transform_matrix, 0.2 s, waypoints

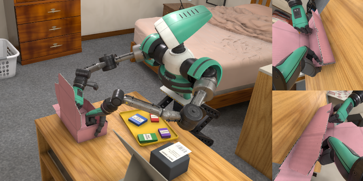R 703 -93 836, 62 -10 -78, 16 99 0, 0, tips 7 37 123, 20 46 121, 7 46 63, -10 43 55, -22 41 51. L 672 113 846, 32 20 -93, -29 95 10, 5, tips 11 -30 124, 18 -54 121, 7 -46 61, -10 -43 54, -22 -42 51. Base. Camera 1215 1120 1717, -53 -69 -49, -82 57 7
right matrix: -0.771 0.165 0.615 0.703 0.131 0.986 -0.100 -0.093 -0.623 0.004 -0.782 0.836; gripper: 0.000; thumb: 0.007 0.037 0.123; index: 0.020 0.046 0.121; middle: 0.007 0.046 0.063; ring: -0.010 0.043 0.055; little: -0.022 0.041 0.051
left matrix: -0.900 -0.294 0.321 0.672 -0.240 0.950 0.200 0.113 -0.363 0.103 -0.926 0.846; gripper: 0.005; thumb: 0.011 -0.030 0.124; index: 0.018 -0.054 0.121; middle: 0.007 -0.046 0.061; ring: -0.010 -0.043 0.054; little: -0.022 -0.042 0.051
base: 0.000 0.000 0.000

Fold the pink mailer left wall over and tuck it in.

right matrix: -0.780 0.164 0.604 0.705 0.131 0.986 -0.099 -0.091 -0.612 0.002 -0.791 0.825; thumb: 0.017 0.058 0.116; index: 0.020 0.037 0.117; middle: 0.007 0.045 0.062; ring: -0.010 0.044 0.055; little: -0.021 0.041 0.051
left matrix: -0.907 -0.296 0.301 0.672 -0.249 0.951 0.184 0.117 -0.341 0.091 -0.936 0.823; gripper: 0.000; thumb: 0.018 -0.050 0.117; index: 0.018 -0.052 0.120; middle: 0.007 -0.045 0.064; ring: -0.010 -0.043 0.057; little: -0.021 -0.041 0.052
base: 0.000 0.000 0.001
